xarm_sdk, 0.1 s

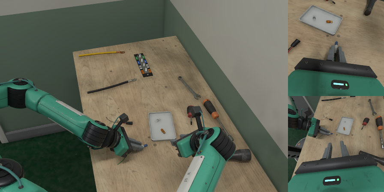R 501 -539 178, 35 63 -69, 88 -48 1, 28. L 519 -375 19, 57 -47 -68, -64 -77 -1, 12. Camera -75 -743 944, 63 36 -69, 49 -87 -1
right.set_servo_cartesian([501.2, -538.9, 178.0, 179.5, -46.3, 61.7])
right.set_gripper_position(215)
left.set_servo_cartesian([519.4, -375.3, 18.7, -179.5, -47.5, -40.1])
left.set_gripper_position(90)

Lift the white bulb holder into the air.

right.set_servo_cartesian([502.6, -531.7, 176.6, 179.6, -46.6, 62.9])
left.set_servo_cartesian([518.7, -375.6, 26.8, -179.4, -47.7, -41.2])
left.set_gripper_position(0)
